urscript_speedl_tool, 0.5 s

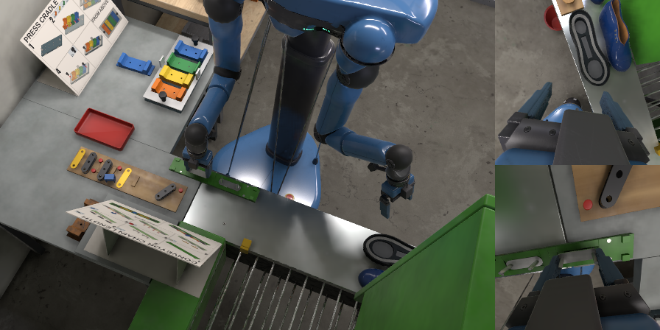R -122 1549 721, -2 99 -10, -93 2 36, 69. L 531 1395 538, 23 93 -29, -79 0 -61, 94. Base. Camera 1589, 3 90 43, 100 -4 0

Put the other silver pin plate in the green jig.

speedl(in_tool([-0.002, 0.001, 0.015, 0.01, 0.01, 0.00]), a=5) # right
rq_move(94) # right
speedl(in_tool([0.000, 0.000, 0.000, 0.00, 0.00, 0.00]), a=5) # left
rq_move(0) # left
set_base([0.000, 0.000, 0.000])
